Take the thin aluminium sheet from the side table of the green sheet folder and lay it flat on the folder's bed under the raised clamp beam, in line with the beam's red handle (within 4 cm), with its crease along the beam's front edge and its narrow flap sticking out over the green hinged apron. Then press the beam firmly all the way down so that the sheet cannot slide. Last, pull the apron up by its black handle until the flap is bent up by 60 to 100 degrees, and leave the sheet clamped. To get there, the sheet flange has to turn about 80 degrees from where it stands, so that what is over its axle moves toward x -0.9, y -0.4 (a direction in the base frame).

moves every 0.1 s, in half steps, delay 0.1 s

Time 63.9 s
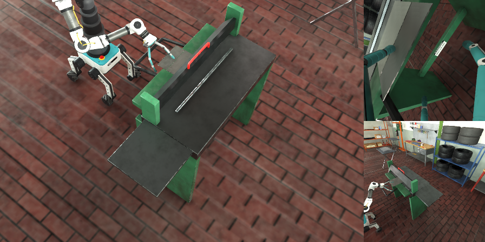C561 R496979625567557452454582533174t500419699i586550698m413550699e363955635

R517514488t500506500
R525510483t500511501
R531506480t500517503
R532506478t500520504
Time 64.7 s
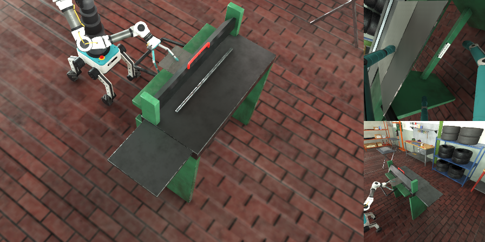C561 R503979620568555451456584532173t500421700i586550698m413550699e367953635

R532514478
R532514478t500516502
R531514477
R531514477t500516501
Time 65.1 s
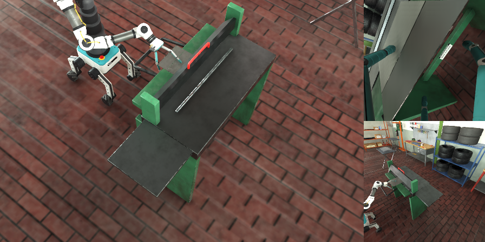C561 R508979617568554451456584532172t500422700i586550698m413550699e371952636

R531516477
R531516477
R529514478t500515502
R522514483t500514503
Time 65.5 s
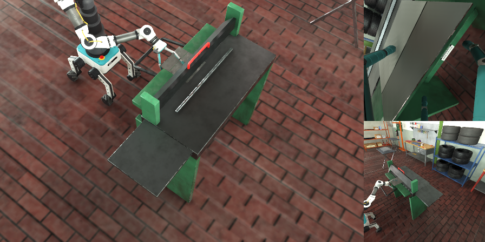C561 R513979613568554451456584532172t500422699i586550698m413550699e374950636

hold
Rt500512504
Rt500512504
R501514499
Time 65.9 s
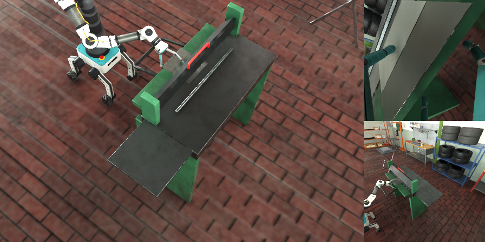C561 R515979612568555451456584532173t500421700i586550698m413550699e377948637

hold
R500510500t500515501
R500494500t500512500
R497478503t500510500
R479474516t500511500
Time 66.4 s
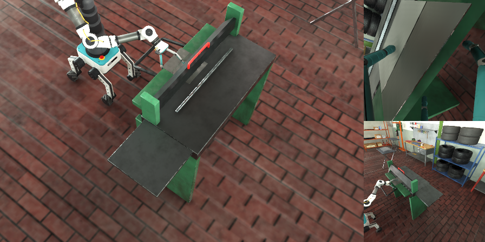C561 R515979612567556451455583532171t500423699i586550698m413550699e377948636

R458478532t500508500
R438484546t500502500
R432488551t500493500
R429488553t500490500
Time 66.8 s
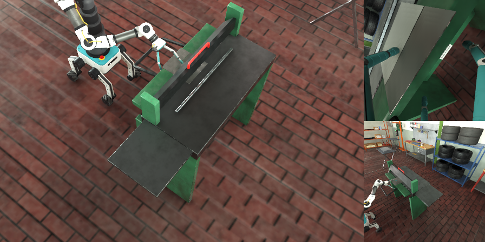C561 R509976616567557452454582533167t500429700i586550698m413550699e374949635

R433492552t500494500e452526501
R451500539
R472510523
R490516510
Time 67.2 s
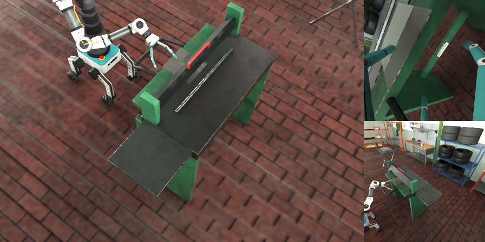C561 R499976623567557452454582533173t500421700i586550698m413550699e365953634

R497520506
R500520503
R500520503
R508514497
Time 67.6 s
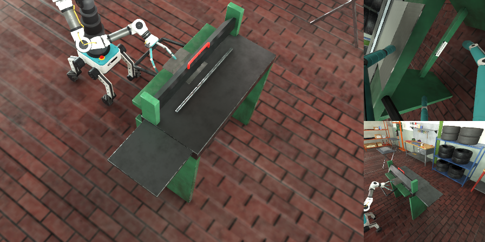C561 R498979623566557452454582533173t500421699i586550698m413550699e365954635

R517510488t500503500
R525506483t500506501
R528504480t500510502
R529504478t500514503
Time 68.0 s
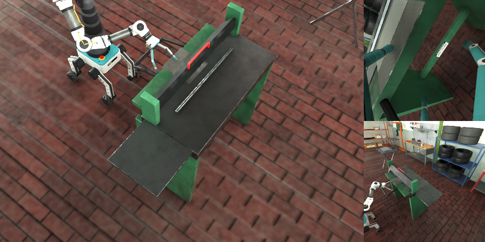C561 R501980622567556452454583533175t500418699i586550698m413550699e366954635

R529504478t500516503
R532506478t500517503
R531508480t500516503
R531510477
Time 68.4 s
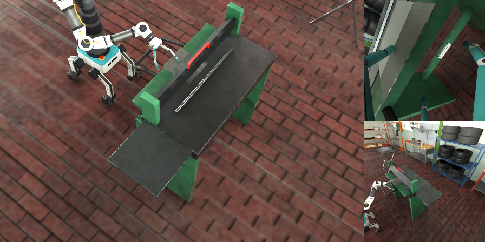C561 R506979619567555451455583532171t500423700i586550698m413550699e369952635

R529512478t500513502
R521512481t500510501
R513512490t500508501
Rt500506500
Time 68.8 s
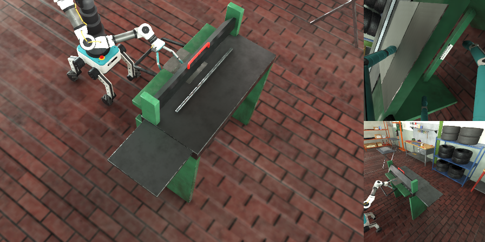C561 R510979616568555451455583532171t500423700i586550698m413550699e373950636

Rt500505500
Rt500505501
hold
R500504500t500507503
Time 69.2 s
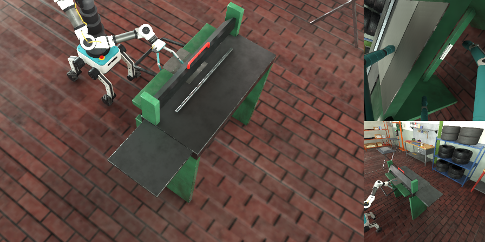C561 R510979615567556451455583532173t500420699i586550698m413550699e373950636

R500486500t500509503
R497470503t500510503
R483470512t500511502
R468476525t500507500
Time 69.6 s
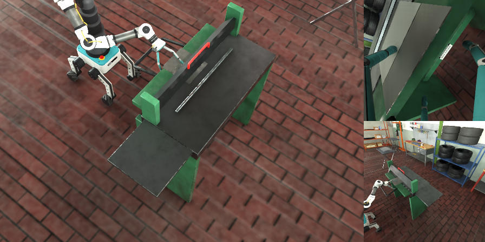C561 R510978615567556452454583533170t500426701i586550698m413550699e373950635

R453486538t500499498
R447490540t500492497
R446494542t500492499
R448498542
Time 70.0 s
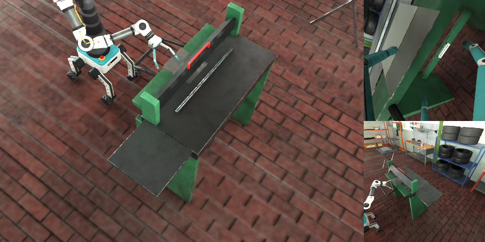C561 R502975621566557452454582534171t500423699i586550698m413550699e368951634

R461508532
R478522520
R492534509
R499538504
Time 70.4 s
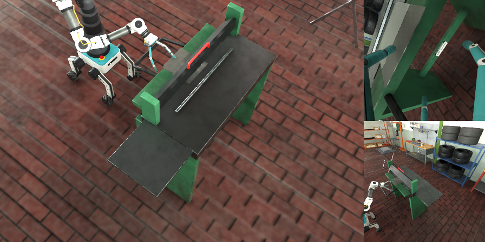C561 R497977624566557452454582533172t500422700i586550698m413550699e364953634

R501532501
R506526497
R514518491t500509501
R522514485t500516503
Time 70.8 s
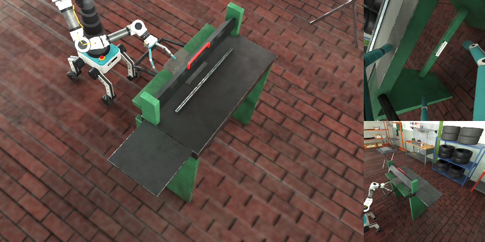C561 R497981624567556451455583533175t500414698i586550698m413550699e363955635

R527510481t500524504
R528512480
R528514480t500524503
R528518477t500523503
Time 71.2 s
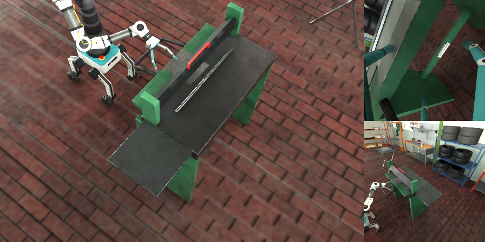C561 R502980622568554451456584532174t500419698i586550698m413550699e366953635

R529518475t500522503
R529518475t500519503
R529520475t500518504
R528518477t500516504
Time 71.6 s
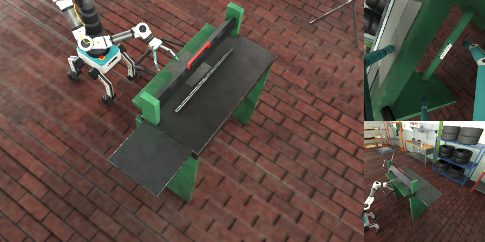C561 R506980618568554451456584531174t500420699i586550698m413550699e370952636

R528518477t500515504
R528518477t500518504
R521516481t500520503
Rt500523503
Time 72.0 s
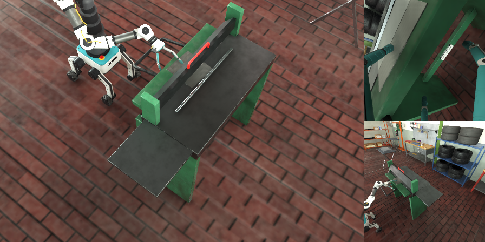C561 R510980615568554451456584531175t500418699i586550698m413550699e373950636

hold
Rt500523503
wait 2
R501522490
R503522480
R502522472
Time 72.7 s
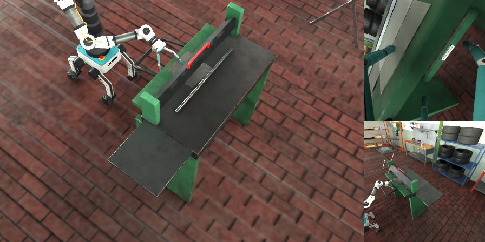C561 R511980615569553451457585531173t500421699i586550698m413550699e373950636

R502522466
R499520466
R498520467
R497522472
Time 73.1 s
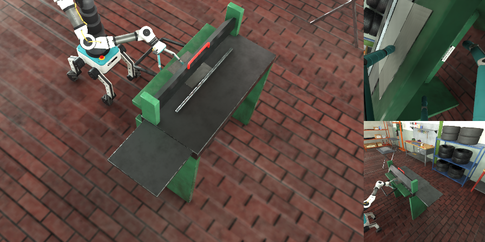C561 R512980612569553451456585531173t500421699i586550698m413550699e373949635

hold
hold
hold
hold
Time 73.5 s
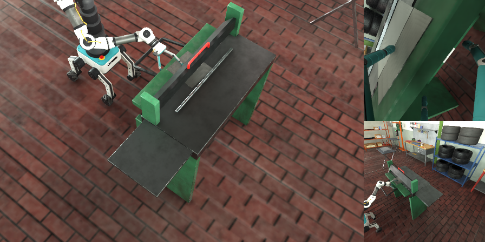C561 R512980609569554451456584530173t500421699i586550698m413550699e373948634

R496496490
R494474494e507488493
R479470513
R462478539t500514501
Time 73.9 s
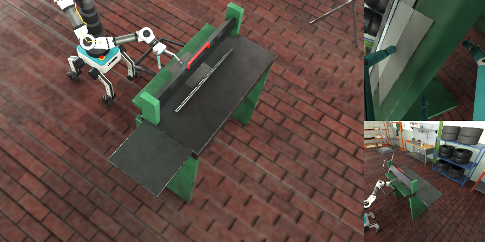C561 R512978609568555451455584531168t500429701i586550698m413550699e373947633

R449488562t500503500
R443492573t500491498
R442494577t500479496
R445492572t500478496
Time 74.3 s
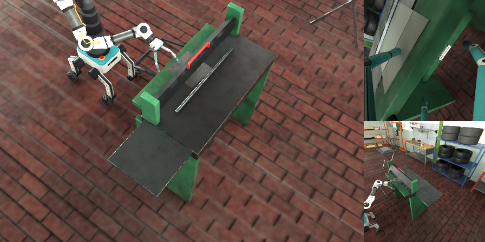C561 R505976615567557452454582533166t500431701i586550698m414550699e369950633

R457504553t500494499
R476516530t500506501
R492528514t500509502
R499530504
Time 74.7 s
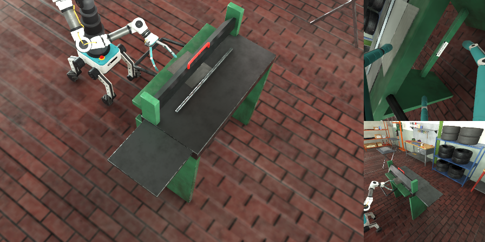C561 R498976624566557452454582533175t500417698i586550698m413550699e365953634

R504522499
R508512494
R513506490t500503501
R515502487t500506501
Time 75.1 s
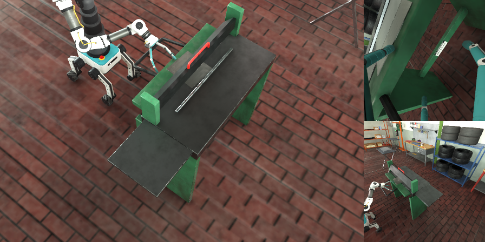C561 R498980624567557452454582533174t500419699i586550698m413550699e365954635

R512502484t500509502
R508502483t500511502
R505504480t500512503
R502506477t500512502
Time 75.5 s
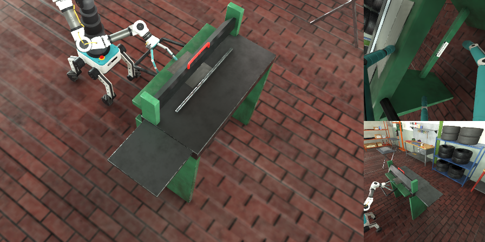C561 R500980622567556452454583533173t500421699i586550698m413550699e366953635

R504506476
R501508476t500509501
R501508476t500507501
R502510475t500504501
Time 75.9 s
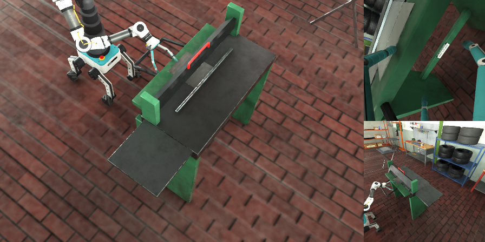C561 R501979620568555452455583532170t500425700i586550698m413550699e365952634

R501510476t500501501
R503510480t500497501
Rt500495500
Rt500498500
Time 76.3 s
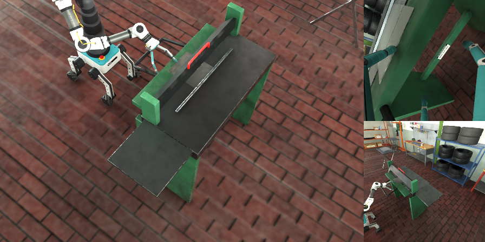C561 R501980616568555451455583532175t500418700i586550698m414550699e365952633

Rt500504501
Rt500510501
R500498500t500502500i495497501m505497501
R499488501i490494501m510494501
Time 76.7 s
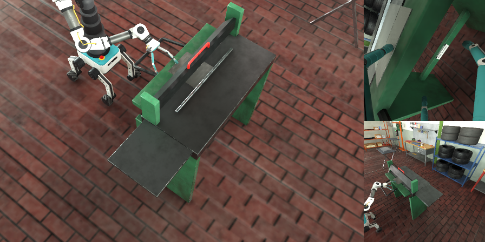C561 R501980616567556451454583533175t500417699i586550698m413550699e365952633

R496474504t500500501i488493501m512493501
R482456516i489493500m510494500
R467442529i490494500m509495500
R462424533500498500500i490494500m509495500
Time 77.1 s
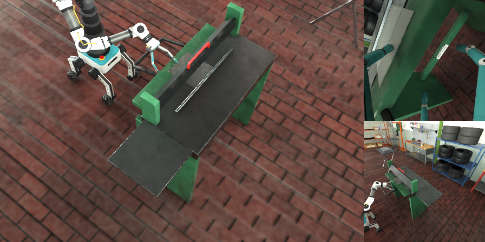C561 R500976617566557452454582533152t500417700i570541700m428541700e365951631

R469404532500496500500i490494500m509495500e494484480
R486382523500492500500i490494500m509495500e511468477
R502366513500490500500i490494500m509495500e526456473
R513360504500488500500i490494500m509494500e538444470
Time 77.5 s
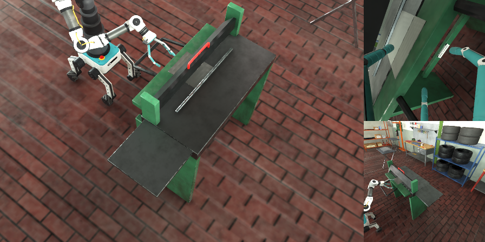C561 R496964621568557453453582533135t500417700i559534700m439536700e364949629

R524360495500488500500i490494500m509494500e545436471
R538370484i490494500m509494500
R550382471i490494500m510495500
R564396457i490494500m510495500
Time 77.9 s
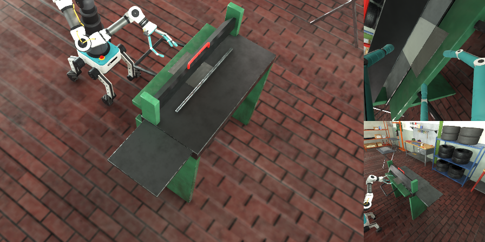C561 R500941620570557457451582530114t500417700i545526699m452527700e373937624

R573404448i490494500m510494500
R577408441i490494500m510494500
R578408439i496498500m511494500
R580408438i496498500m505497500
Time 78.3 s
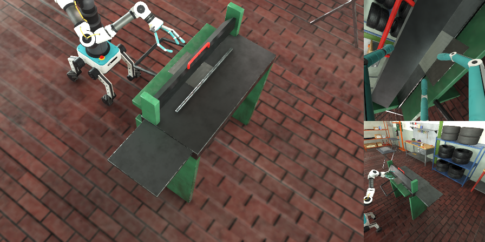C561 R510928613570557458451582530096t500417700i534519700m463521700e381928623

R580410438i496498500m505497500
R581420439t500505501i494497499m505497499
R578436442t500518502i481489495m520489495
R570460451t500503500i500500501m501500500
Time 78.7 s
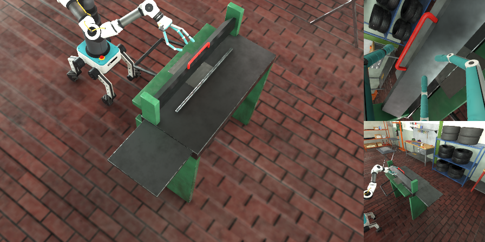C561 R525913601570558458451582530082t500421700i527516699m473516699e394912626

R559482459t500503498i505503501
R549502467t500504498
R546516472t500510499i503502500
R545526474t500512500m499500500
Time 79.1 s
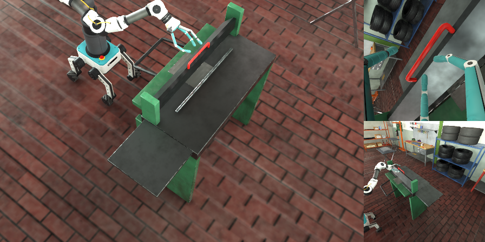C561 R534911595570558458451582530076t500431699i528516699m472516700e400905630

R546532475t500513500
R545534474t500513500
R543534475t500513500
R531524483t500512500
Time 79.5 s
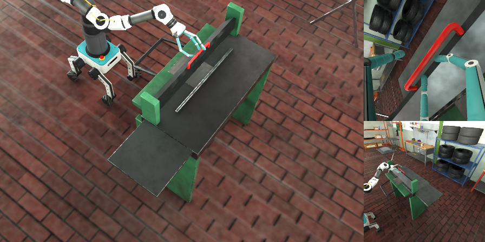C561 R541915591570558458451582530066t500446699i528516699m472516700e404904634

Rt500512500
Rt500512500
Rt500505500i493496499m507496499
Rt500517496i477486493m524486492
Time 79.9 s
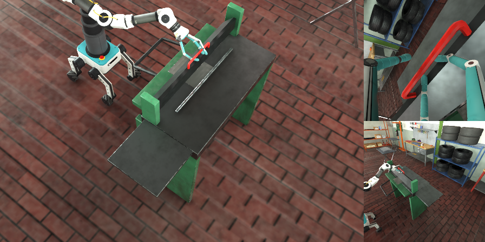C561 R545918588570557458451582530056t500462699i528516699m472516700e407902637

Rt500503500i502501500m499501500
Rt500500501
hold
Rm495503501
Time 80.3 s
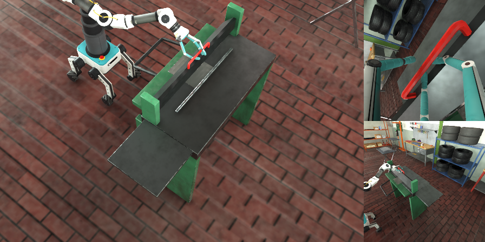C561 R545919588570557458451582530044t500469699i524514698m477514699e407902637

hold
R497498506
hold
hold
R499496504
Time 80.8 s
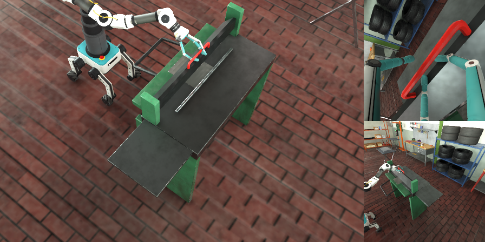C561 R545919588570557458451582530052t500468699i528516699m472516700e407902637

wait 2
Rt500509502i491495502m510494502
hold
Rt500510502i490494502m511494501
Rt500513499i488493499m513492498
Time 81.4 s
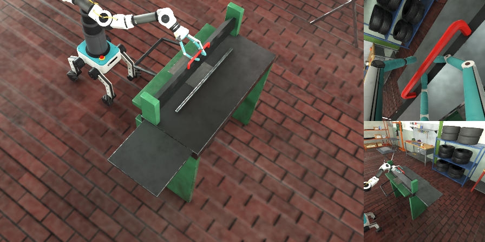C561 R545919588570557458451582530037t500475701i522513701m479512701e407902637

Rt500515498i487492498m512493498
Rt500513498i489494498
hold
Ri498499500
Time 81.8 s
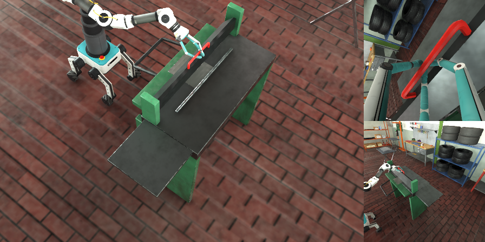C561 R545919588570557458451582530004t500491700i508504699m493504700e407902637

hold
hold
R499510504t500504500i496497500m504497500
R499524504t500508497i489494496m510494496
R500538503t500521491i475485487m525485487
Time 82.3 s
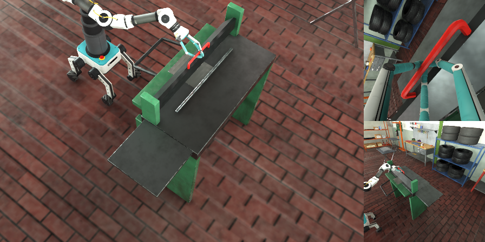C561 R545920588570557458451582530000t500494700i505503700m495503700e407903637

R500544503t500515494i482489491m518490491
R500552503
R499560504t500527487i469483482m531483482
R499574501500500503500t500538480i458478472m541479473
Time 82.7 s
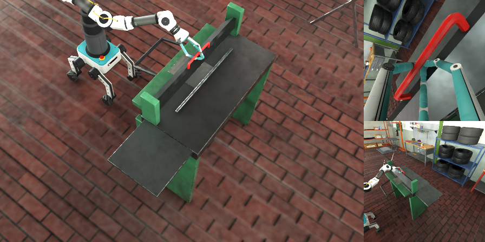C561 R545923588571556458452583529000t500491700i504499699m496499698e407905638

R500588500i458481473
R500600500t500543480i459485475m540485476
R501606499
R501602499
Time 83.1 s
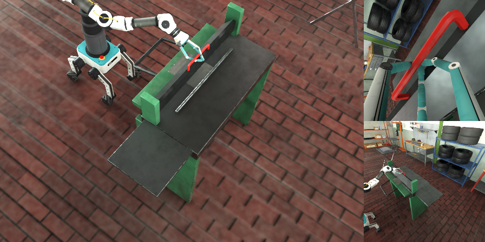C561 R545930588571557458451582529005t500488700i503493697m497493697e408906639

R501598499
R501592499
R501582499
R501576499
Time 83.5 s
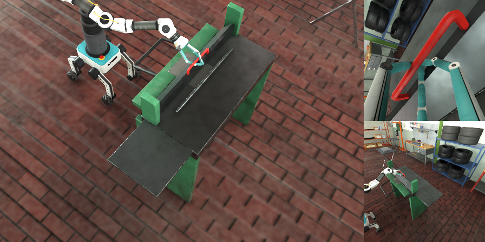C561 R546939588571557458451582529005t500488700i504493697m497493697e407910641

R501572499
R501564499
hold
hold
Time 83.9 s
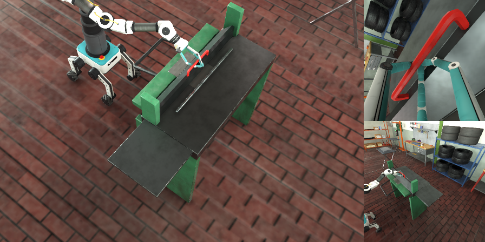C561 R546942588571557458451582529007t500488701i504492697m497492697e408912642

hold
R500526500t500538482i466487479m533487480
R497502500t500515492i489500493m511500493
R496476501t500489498i517515501m483516502
R493454504t500480499i527521503m473521503
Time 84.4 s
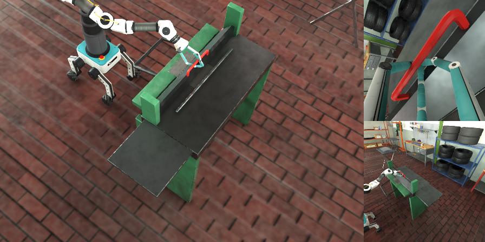C561 R546942588570558459450582529007t500487699i504493696m496493695e407912641

R489448506t500478501i530524504m470524504
R487454510t500488501i522521503m476522503
R483466514t500498501i509513501m486518501
R482476513t500501500i498502500m497507500
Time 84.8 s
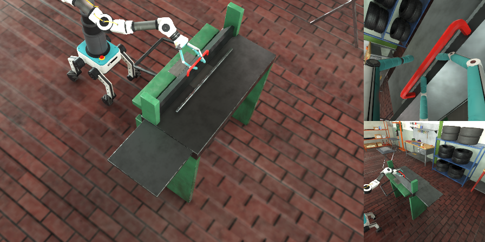C561 R545936589570558458451582529064t500466699i535520700m465520699e406911638

R473474519i494496500m506496500
R462466527i494495500m508492500e470522476
R445462536m507494500
R434466545499500499500
